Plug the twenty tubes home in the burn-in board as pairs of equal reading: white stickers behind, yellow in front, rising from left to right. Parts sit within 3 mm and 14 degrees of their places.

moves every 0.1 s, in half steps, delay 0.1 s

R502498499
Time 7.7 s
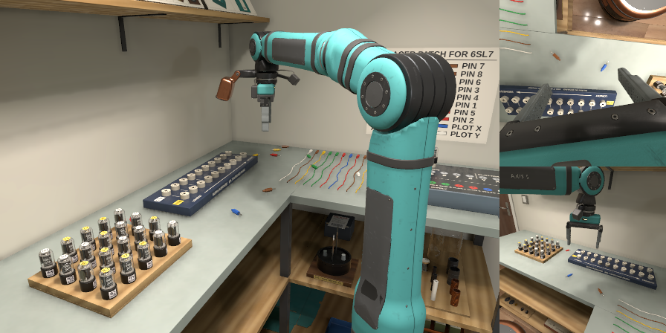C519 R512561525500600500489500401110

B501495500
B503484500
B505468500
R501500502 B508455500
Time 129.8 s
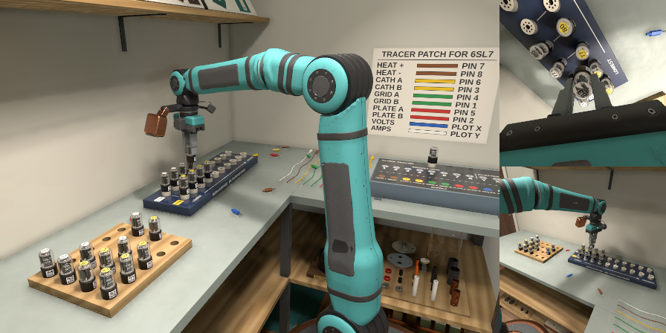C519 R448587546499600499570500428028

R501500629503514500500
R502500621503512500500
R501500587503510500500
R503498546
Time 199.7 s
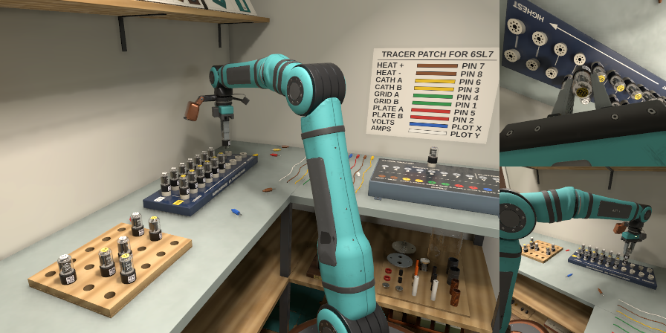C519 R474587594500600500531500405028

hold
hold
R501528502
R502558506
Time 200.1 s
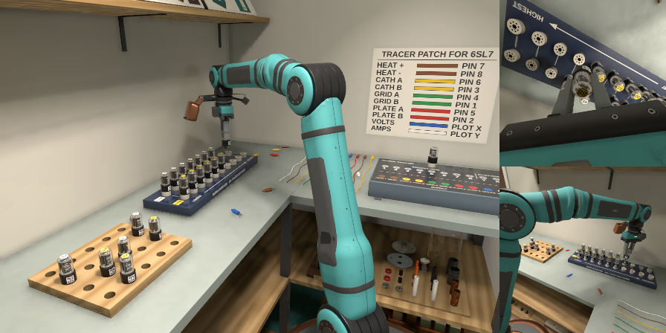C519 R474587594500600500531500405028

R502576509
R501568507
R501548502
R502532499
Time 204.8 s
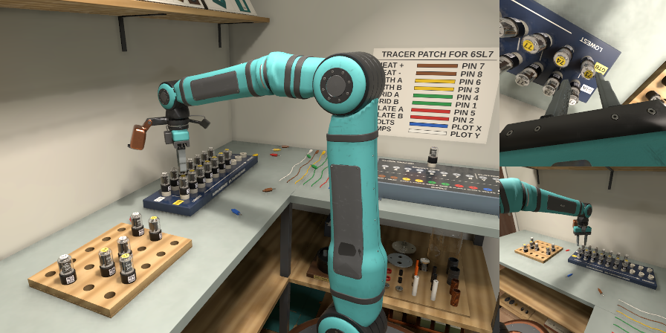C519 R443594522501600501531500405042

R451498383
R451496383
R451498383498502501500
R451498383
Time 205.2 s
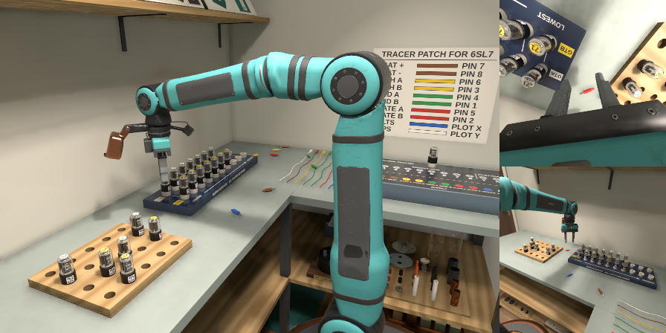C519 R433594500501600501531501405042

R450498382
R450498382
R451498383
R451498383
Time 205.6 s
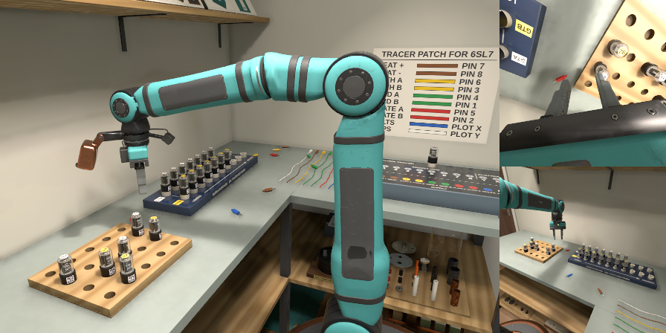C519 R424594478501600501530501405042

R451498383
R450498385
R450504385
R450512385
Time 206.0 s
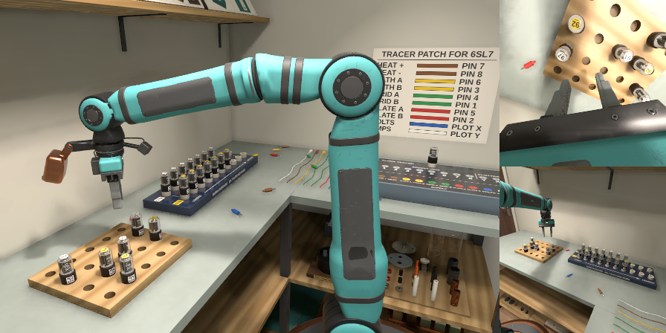C519 R414594456501600501530501405042

R450520385
R451522386
R451522386
R453522392
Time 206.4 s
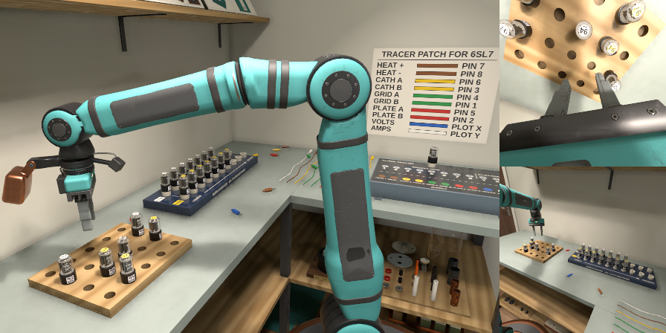C519 R405597434501600501530501405042

R467514423
R483506459
R495500488
R499498498498500501500
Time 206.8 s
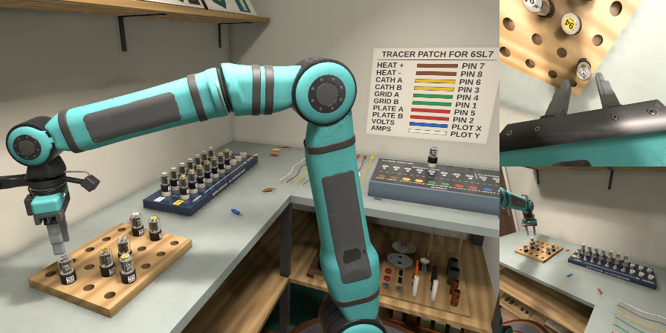C519 R398600418501600501530501405042

hold
hold
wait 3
R503498503
hold
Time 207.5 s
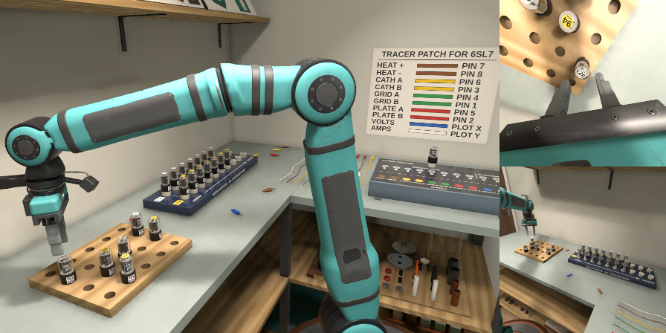C519 R398601418500600500530500405042

hold
R501498502
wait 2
R503528500
R503556500
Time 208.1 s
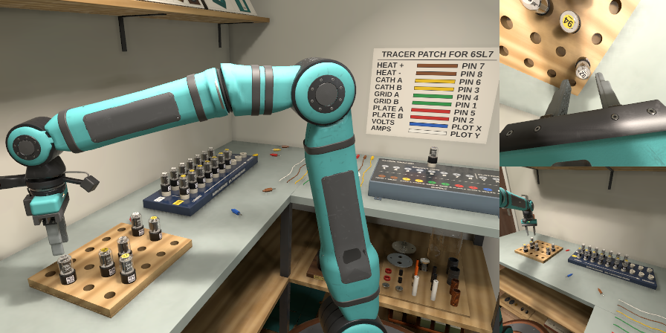C519 R398601418500600500530500405042

R503568500
R500554500
R503534500
R503518500
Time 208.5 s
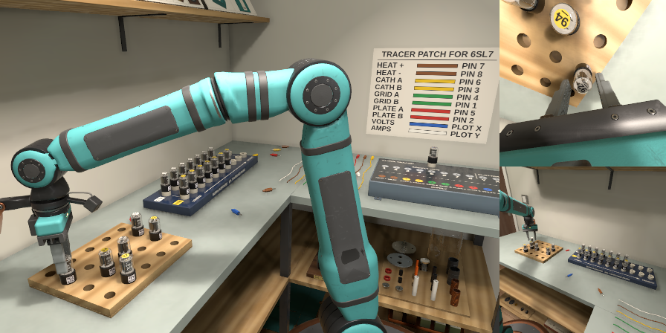C519 R398613418500600500530500405042

hold
hold
hold
R501498502500500500460
R501498502500500500460
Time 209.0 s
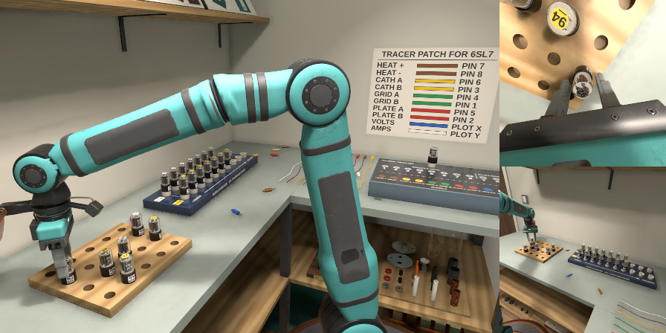C519 R398614418500600500530500405042

R501498502500500500464
hold
hold
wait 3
R502470499
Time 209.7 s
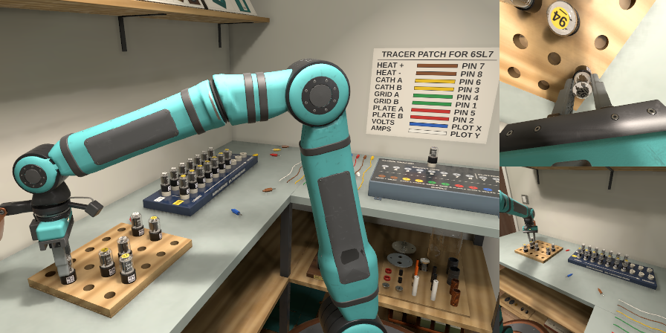C519 R398615418500600500530500405028

R502440499
R503408500
R504394507
R511394530500496500500
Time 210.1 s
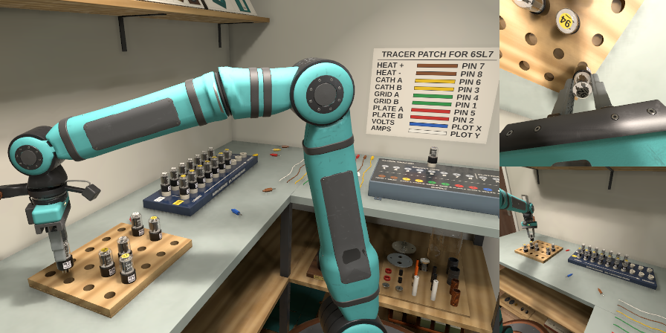C519 R398603418500600500530500405028

R522408558500494500500
R532438589500492500500
R538468610500492500500
R541490620500492500500
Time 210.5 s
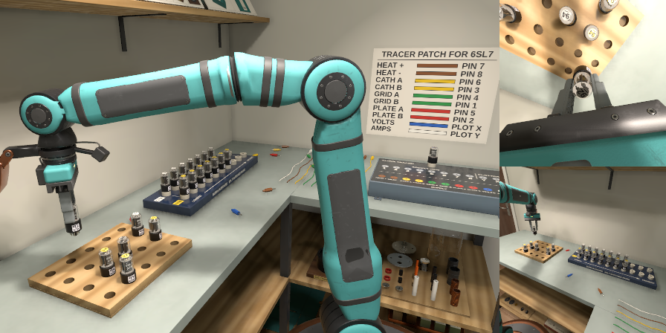C519 R402587430500600500534500406028

R541496623500494500500
R543498622503494500500
R543500622503492500500
R543498622503492500500
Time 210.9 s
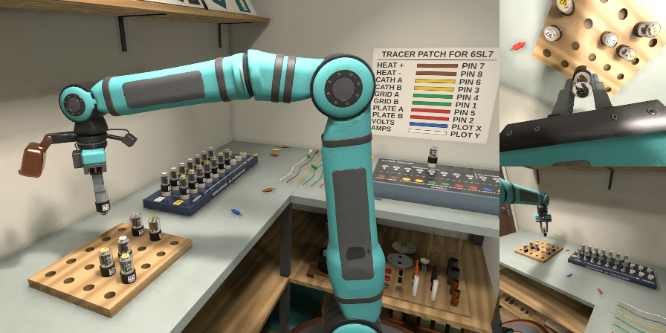C519 R410587454500600500538500407028

R543498622502492499500
R543500622502492499500
R541500623502492499500
R543500622503492500500
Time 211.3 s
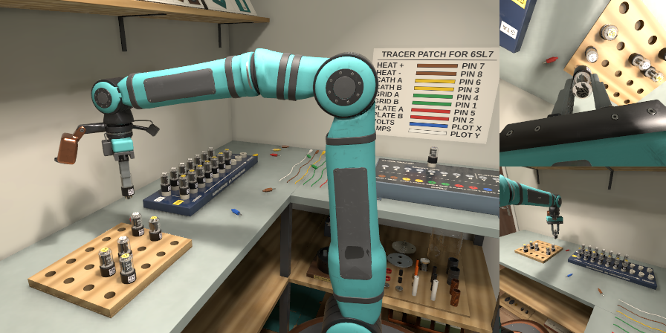C519 R417587477500600499543500410028

R543500622503492500500
R541500620502494499500
R540498622502494499500
R541500623502492499500
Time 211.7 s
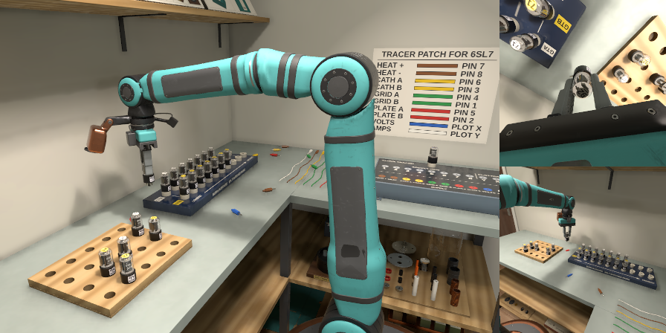C519 R425587500500600500547500412028

R543498622503492500500
R543498622503492500500
R541498620502492499500
R541500620502492499500
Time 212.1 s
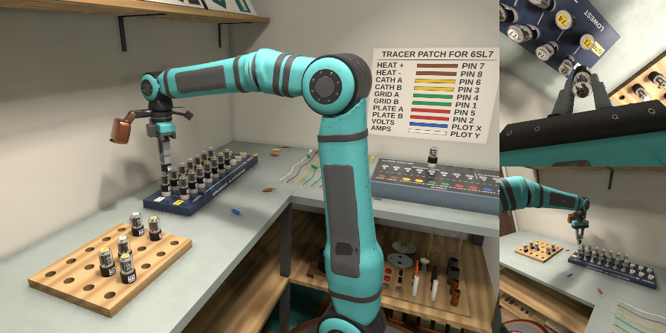C519 R433587523500600500552500415028

R541498620502492499500
R543500622502494499500
R543498622502494499500
R541500620503492500500
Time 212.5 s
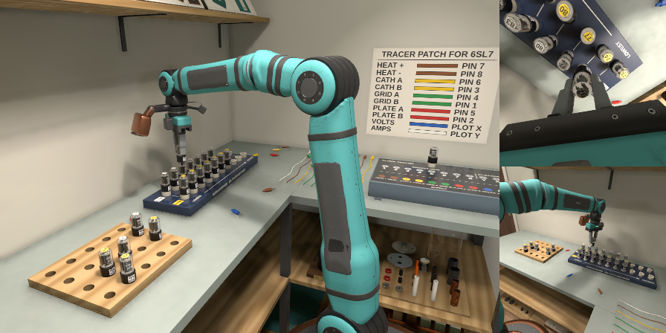C519 R441587547500600499556500417028

R541498620503492500500
R541498620502492499500
R541498620502492499500
R541500620502492499500
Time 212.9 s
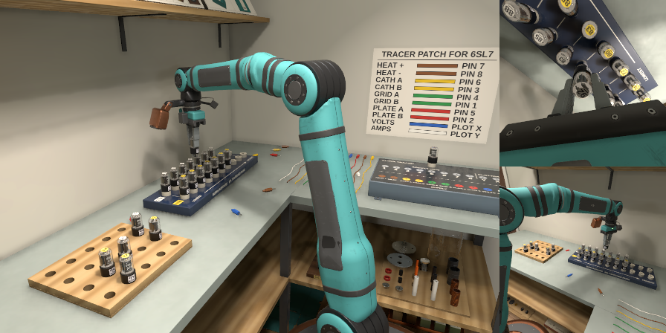C519 R448587570500600500560500420028

R541500620502492499500
R541498620502494499500
R543498619502494499500
R543498619503492500500
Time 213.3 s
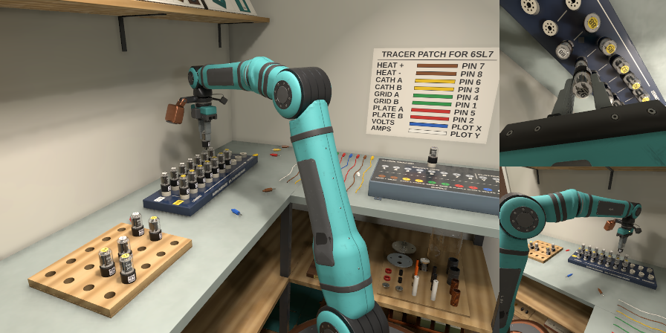C519 R456587593500600500564500423028

R539498612501492502500
R527498580
R516498542502498499500
hold
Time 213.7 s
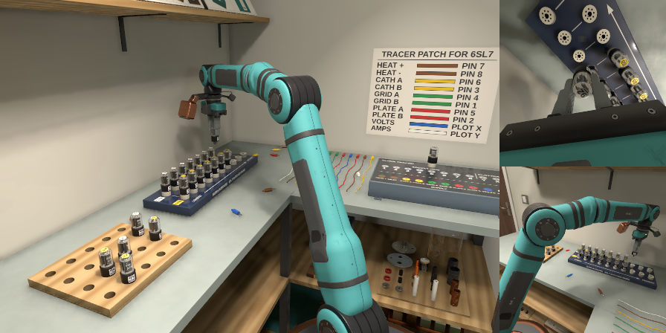C519 R462588612499600500567500426028

R503496500
hold
hold
hold
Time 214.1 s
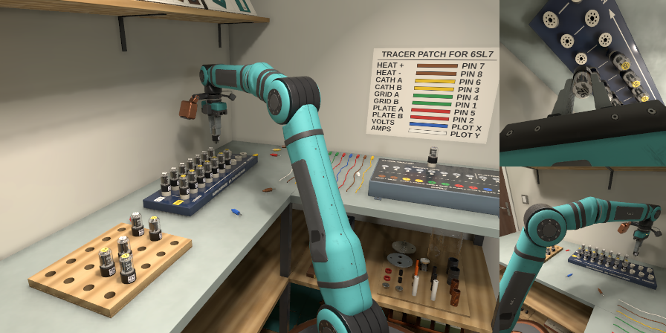C519 R463587613500600501567500426028

hold
R500494494
hold
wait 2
R504528502
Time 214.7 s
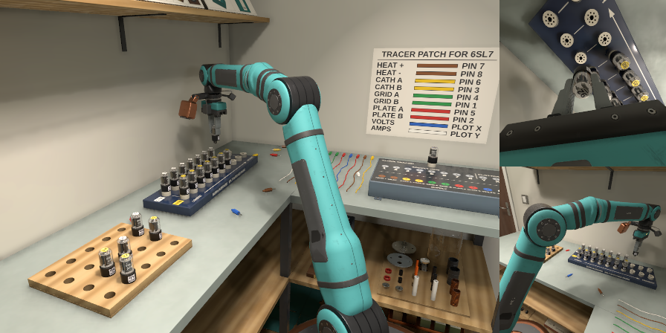C519 R463587613500600501567500426028

R504558505
R504574507
R504566505
R503548500
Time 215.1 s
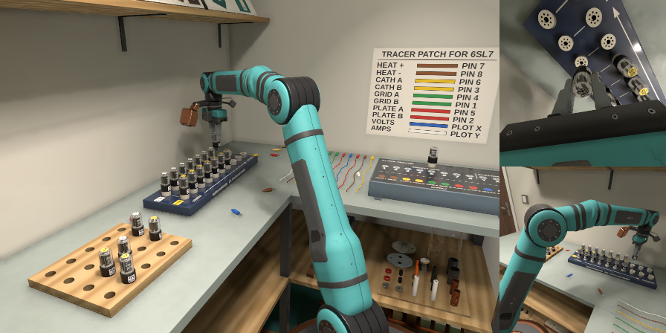C519 R463596614501600500567500426027

R502532499
R506518500
R508510503
hold
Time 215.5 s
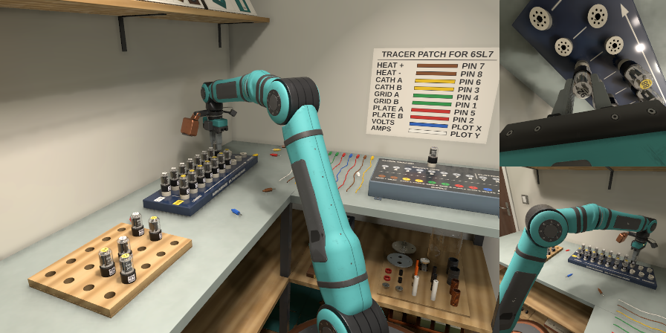C519 R463604614500600501567500426028

hold
hold
hold
R503508497
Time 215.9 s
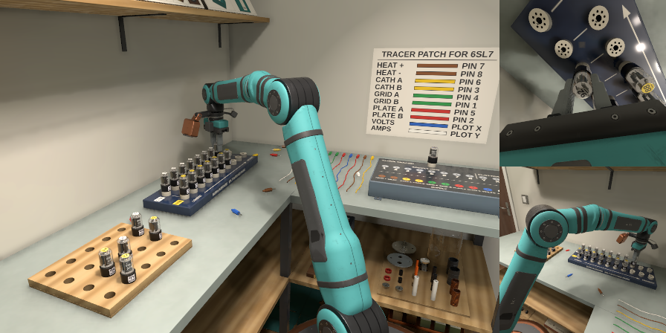C519 R464605615500600500567500426028

R500518494
R499526496
R500522497
R502520496
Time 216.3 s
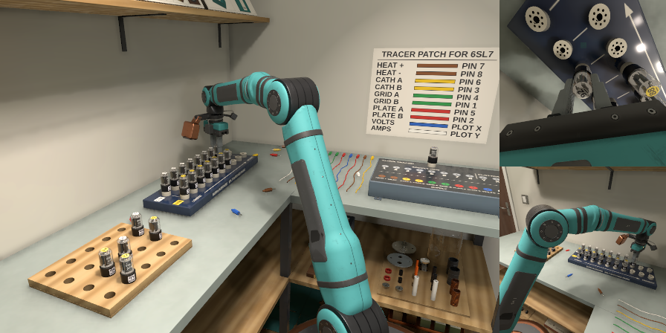C519 R463608615500600501567500426028

R503518497
R503506497
R503494497
R502492496
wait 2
R502494496500500500510
R503496497500500500514
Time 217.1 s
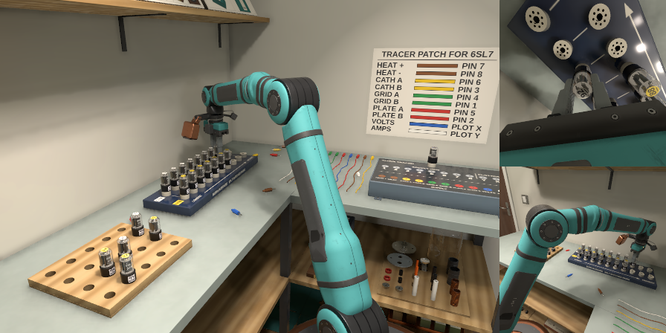C519 R463608615500600501567500426028

hold
R502494499
R500476497
R500454497
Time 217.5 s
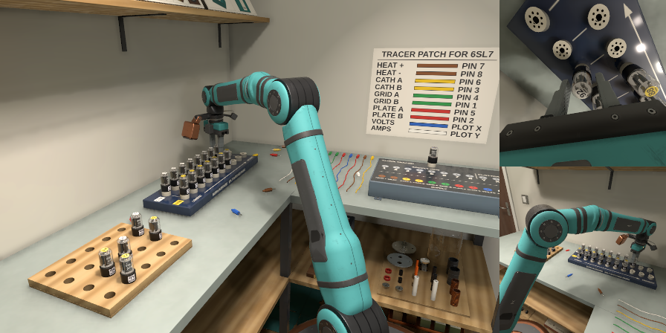C519 R464607615500600501567500426042

R502432499
R501424492
R493442453
R485468410
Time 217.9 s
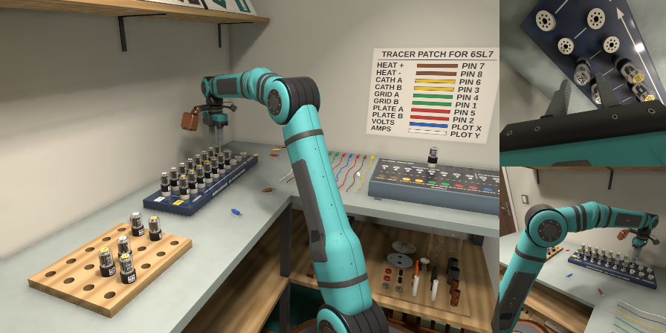C519 R463597614500600501567500426042

R480488380
R480494377
R478498378498498501500
R478498378
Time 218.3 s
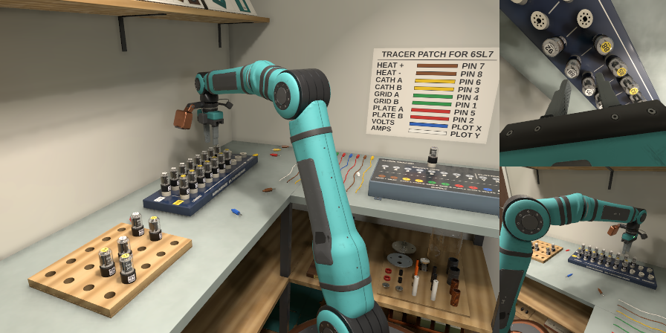C519 R460593595500600501567501426042

R480498377
R480496377
R480496377
R478496378
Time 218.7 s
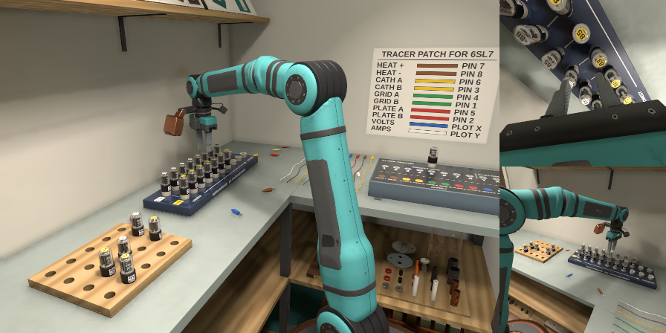C519 R455594572500600501568500427042

R478498378498498501500
R477498377
R479498375
R480496377
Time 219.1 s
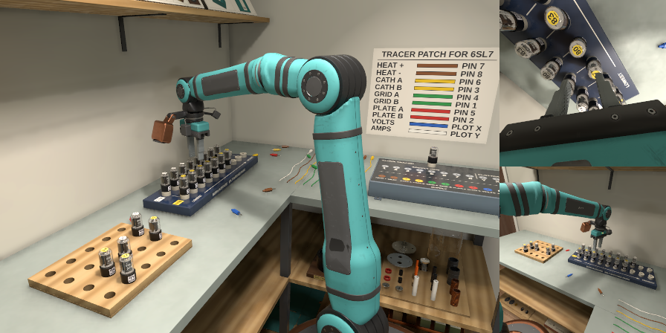C519 R451594549500600501569500427042

R480498377
R478498378498498501500
R477498377
R478496378
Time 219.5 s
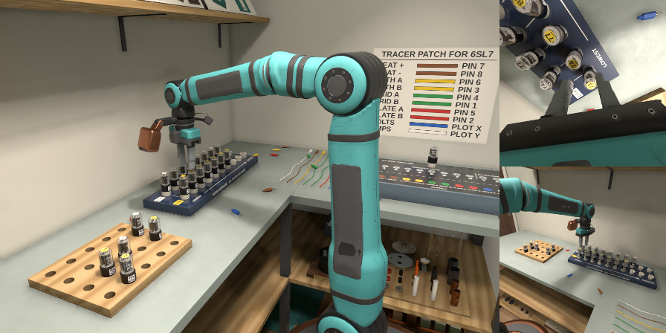C519 R447594525500600501569500428042

R478496378
R478498378
R477506377
R478512378498498501500
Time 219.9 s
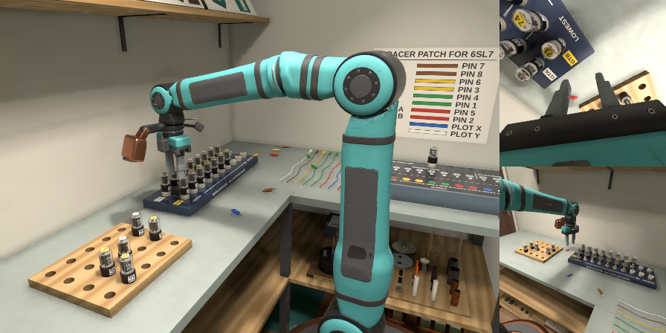C519 R443594502500600501569501428042

R478518378
R480520380
R478522378497498500500
R478520387
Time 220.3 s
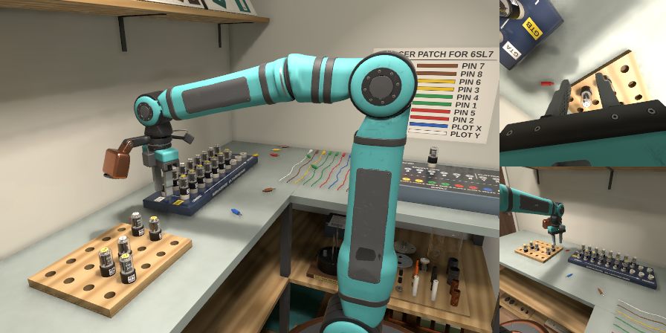C519 R438597479500600501570501429042

R484514418
R492506457
R498500486498500501500
hold
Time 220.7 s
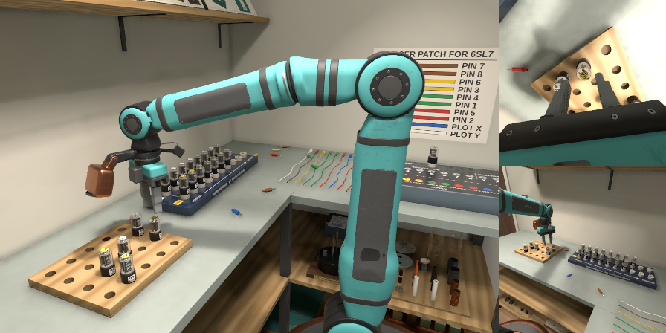C519 R435600463500600500570500429042

hold
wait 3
R501498502
hold
hold
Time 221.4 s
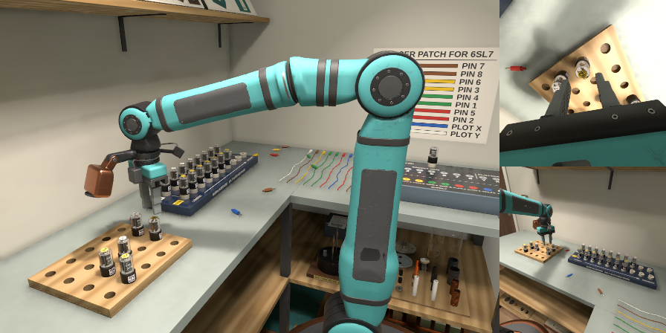C519 R435601463500600500571500429042

hold
R502528499
R502556499
R502568499
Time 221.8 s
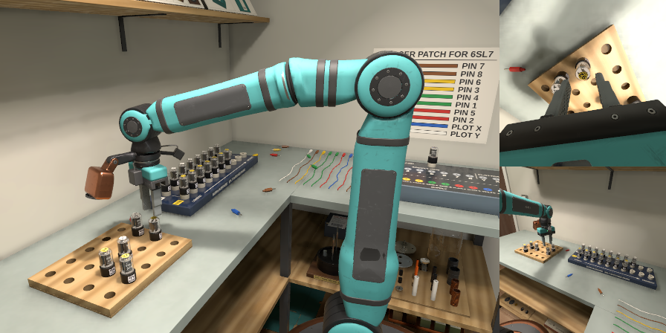C519 R435604463500600500570500429042

R503556500
R504536499
R503518500
R502506499
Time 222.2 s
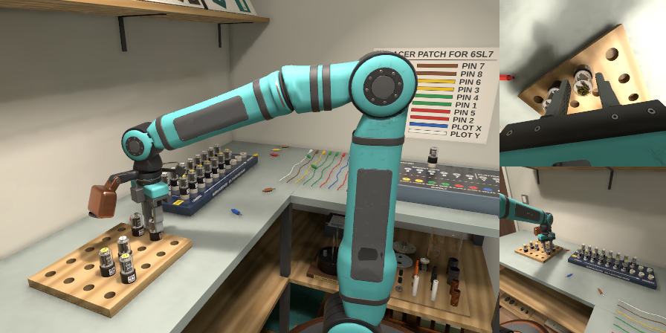C519 R435614463500600500570500429042

hold
hold
R503498500500500500460
R503498500500500500460
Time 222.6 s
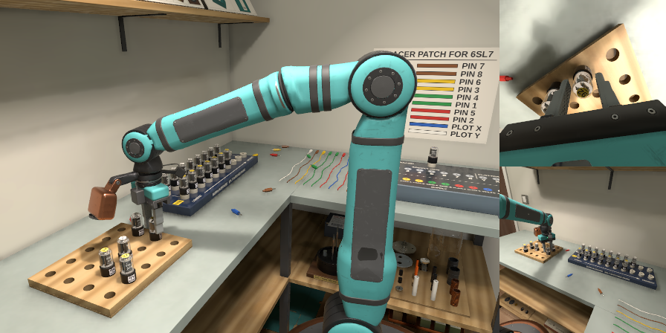C519 R435614463500600500570500429042

R502498499500500500462
hold
hold
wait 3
R503470500
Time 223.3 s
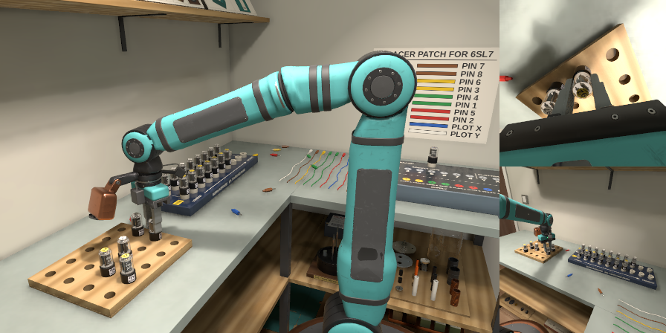C519 R435615463500600500570500429028

R503440500
R503408500
R501394504
R510396526500502500500
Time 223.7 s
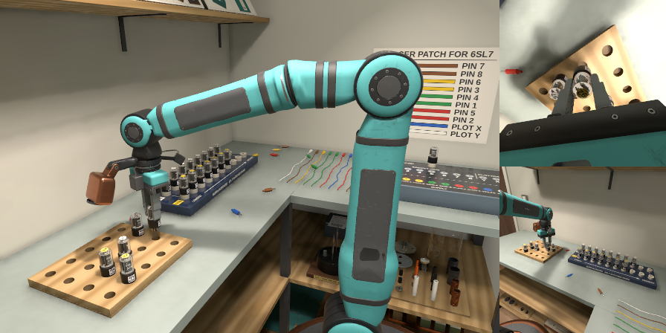C519 R435603463500600500571500429028

R518410554
R528440584500504500500
R535468604502506499500
R538488616502506499500
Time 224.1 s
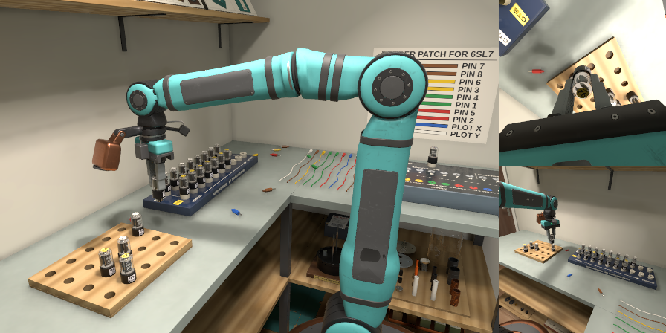C519 R439588474499600499569500428028

R539496617502506499500
R539500617
R540500619503504500500
R537500619503504500500
